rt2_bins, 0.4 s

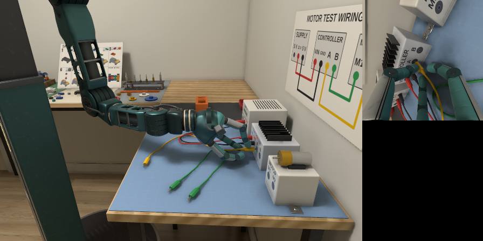R 288 -482 39, 59 -54 -60, -33 52 -79, 22, tips 0 -19 153, 17 10 153, -17 10 152. Base. Camera -211 -781 364, 63 68 -39, 72 -69 -3

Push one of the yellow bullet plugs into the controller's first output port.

0 128 128 128 128 128 128 235 128 133 128 124 125 128 133 125 128 128 128 128
